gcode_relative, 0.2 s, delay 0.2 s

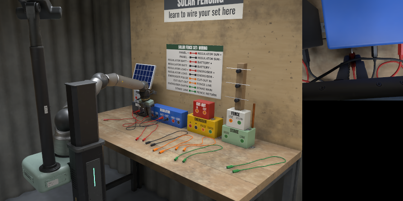R 226 -714 47, 0 -23 -97, -100 0 0, 12. Base. Camera -1193 587 630, 71 -66 -24, -68 -73 -1

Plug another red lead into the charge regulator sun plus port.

G91 G1 X-0.5 Y-15.7 Z-0.5 A0.0 B0.0 C0.0 S0.0
